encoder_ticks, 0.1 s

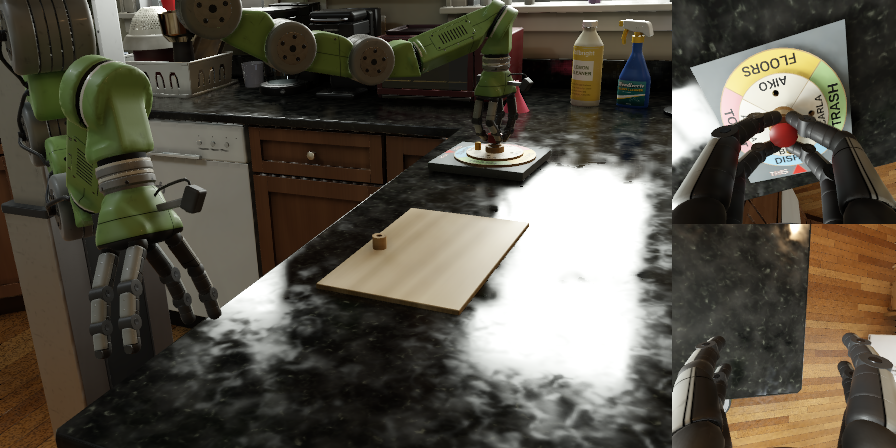R joints 35 -22 73 83 121 146 171, 431 -443 117, 30 -22 -93, 5 -97 24, 126, tips 18 -74 147, 18 74 147, -18 74 147, -18 -74 147. L joints 44 60 4 43 130 135 153, 526 625 71, 0 0 -100, -39 -92 0, 3, tips 19 9 145, 18 -10 145, -18 -10 145, -18 9 145. Torso joints 726. Base. Camera 917 -981 483, -42 84 -35, 90 43 -5
2449,1794,2881,2994,3426,3714,3990,126,18,-74,147,18,74,147,-18,74,147,-18,-74,147,2548,2730,2094,2533,3525,3585,3786,3,19,9,145,18,-10,145,-18,-10,145,-18,9,145,726,0,0,2048

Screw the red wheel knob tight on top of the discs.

2449,1794,2880,2994,3426,3713,3991,126,18,-74,147,18,74,147,-18,74,147,-18,-74,147,2546,2724,2118,2506,3533,3574,3531,0,18,1,141,19,3,139,-17,4,139,-17,-4,139,726,0,0,2048
